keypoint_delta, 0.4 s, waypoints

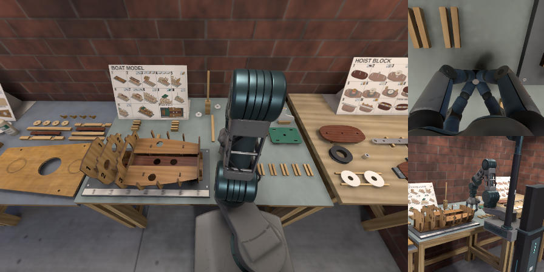R 118 677 446, 0 100 0, -70 0 72, 10, tips 0 -15 156, 14 0 156, 0 14 156, -15 0 156. Base. Head 0 52. Camera 665, 0 78 62, 100 0 0

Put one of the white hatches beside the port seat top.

R484449497492500506508501492t500506498i489500495m500490496r511500496
